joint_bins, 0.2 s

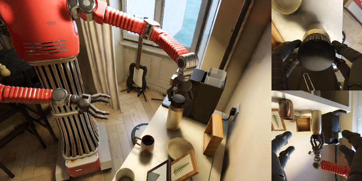R joints 54 9 -102 88 -12 -9 -22, 383 258 182, 18 92 -34, -98 19 0, 103, tips 18 -59 147, 18 60 147, -18 60 147, -18 -60 147. L joints 42 68 -43 66 -105 84 -153, 459 634 207, 0 0 -100, -82 -57 0, 60, tips 18 38 147, 18 -39 147, -18 -38 147, -18 38 147. Torso joints 587. Camera 1022 233 799, -75 22 -63, 27 96 1

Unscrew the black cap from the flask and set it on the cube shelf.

127 130 128 128 127 129 128 208 128 128 128 128 128 128 128 128 128 128 128 128 129 130 128 130 129 130 129 83 128 109 123 128 158 119 128 157 119 128 100 119 128
